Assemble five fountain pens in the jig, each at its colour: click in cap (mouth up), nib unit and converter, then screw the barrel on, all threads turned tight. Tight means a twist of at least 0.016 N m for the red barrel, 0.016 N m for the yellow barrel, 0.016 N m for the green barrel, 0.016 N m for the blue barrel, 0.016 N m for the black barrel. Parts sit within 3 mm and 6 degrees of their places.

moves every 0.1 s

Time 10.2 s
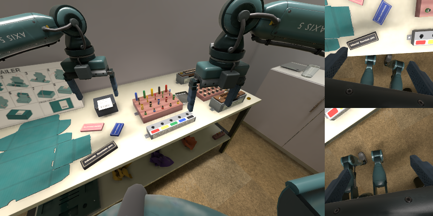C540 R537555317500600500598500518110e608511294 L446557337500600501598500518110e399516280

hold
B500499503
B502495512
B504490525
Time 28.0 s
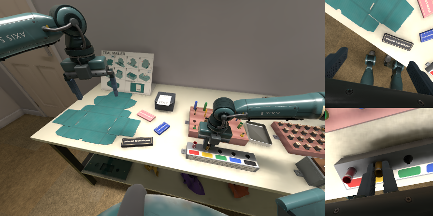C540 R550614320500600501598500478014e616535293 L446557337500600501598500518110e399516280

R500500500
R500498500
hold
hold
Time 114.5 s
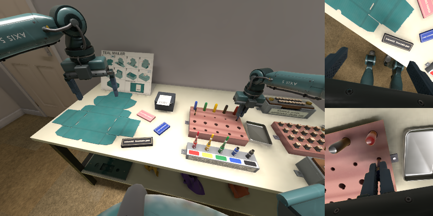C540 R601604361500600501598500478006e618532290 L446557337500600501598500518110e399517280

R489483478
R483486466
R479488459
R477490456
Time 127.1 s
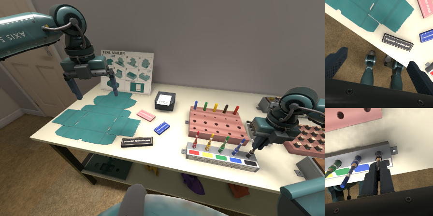C540 R590599311499600501598501479006e634543249 L446557337500600501598500518110e399516280

hold
hold
R500499500500500500522
hold
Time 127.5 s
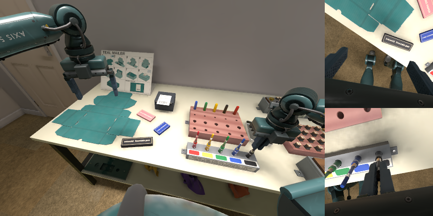C540 R590599311499600501598501479010e634543249 L446557337500600501598500518110e399516280

R500499500
hold
R500498500500501500500
R500491500500503500500
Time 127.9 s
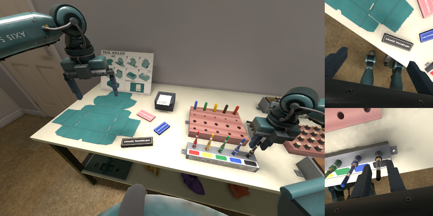C540 R590599311499600501598501479028e634543249 L446557337500600501598500518110e399516280

R500483500500505500500
R499476500500506500500
R500474503500507500500
R503483517500507500500
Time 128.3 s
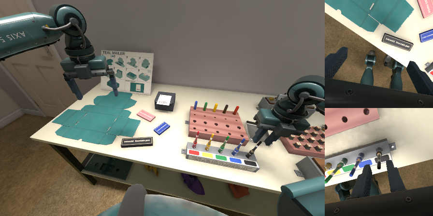C540 R590590312499600501595501470028e634543250 L446557337500600501598500518110e399516280

R507494532499507500500
R509501543499506500500
R510504547500506499500
R510505549501507499500e489482535
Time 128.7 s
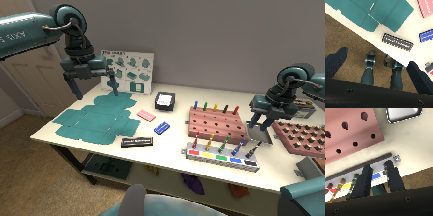C540 R594589328500600500592500461028e632537263 L446557337500600501598500518110e399516280

R510506549501507500500e486481535
R511506549501506500500e483482537
R511507549501506500500
R510507548501507500500
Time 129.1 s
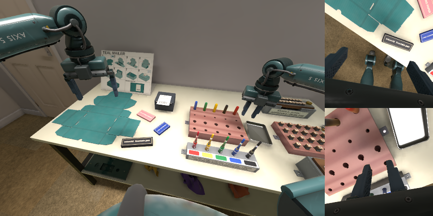C540 R598591349500600500588500452028e625530279 L446557337500600501598500518110e399517280

R510509548501507500500
R510510545501506499500
R509511540501506499500
R507511532501506500500
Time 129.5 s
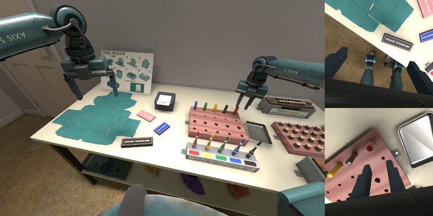C540 R602596368500600500583500444028e614529294 L446557337500600501598500518110e399517280

R505513522500506500500
R503520512500504500500
R502526504
R501525500
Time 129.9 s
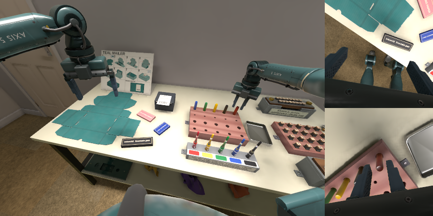C540 R604604374500600500579500439028e608533300 L446557337500600501598500518110e399517280

R500520500
R500512500
R500505500
R500501500
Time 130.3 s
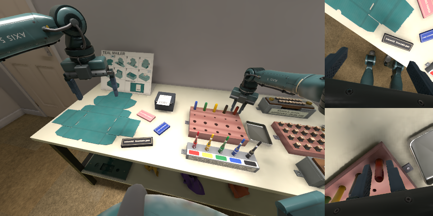C540 R603609374500600500579500439028e607536301 L446557337500600501598500518110e399517280

hold
hold
R500500500500500499472
hold
hold
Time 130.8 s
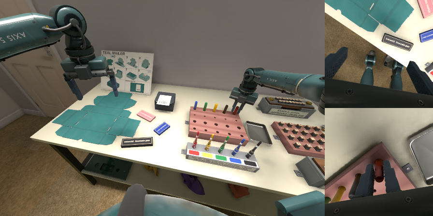C540 R603610374501600500579500439014e607536301 L446557337500600501598500518110e399517280

hold
hold
hold
R500496500
R500489500
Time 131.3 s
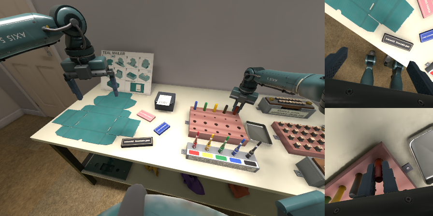C540 R603608374501600500579500439013e607536301 L446557337500600501598500518110e399517280

R500482500e501489498
R500477500
R493476495500499501500
R481480485500496501500
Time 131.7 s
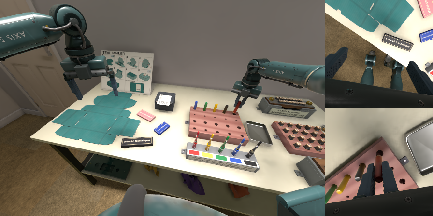C540 R601599373500600501580500440013e608531299 L446557337500600501598500518110e399516280

R470483476500494500500
R464484472500494500500
R462484471499494500500
R462485470499493500500
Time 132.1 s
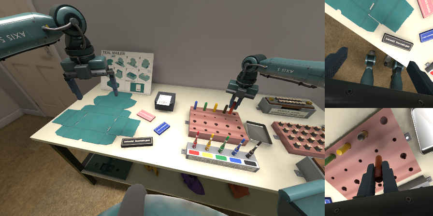C540 R586592361501600501586500448013e615527292 L446557337500600501598500518110e399516280

R461485470499493500500e506491491
R461485470500494501500
R460486470499494501500
R461487470499493500500
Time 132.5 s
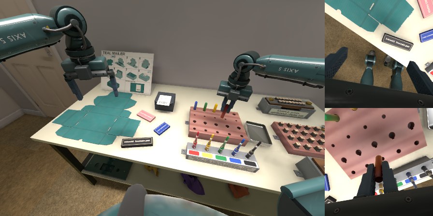C540 R569586347500600501590500457013e617524289 L446557337500600501598500518110e399517280

R460486470500493500500
R460487469500494500500e495491503
R460487470499494501500e491488506
R460488470499493501500e489487508
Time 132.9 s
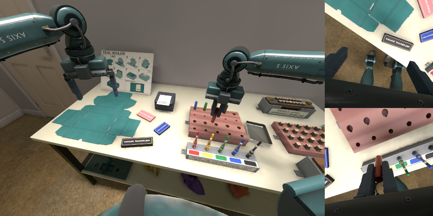C540 R552580334500600501594500466013e615520290 L446557337500600501598500518110e399517280

R462489472500493501500
R466492474500494500500
R473496479499494500500
R480500484499493500500
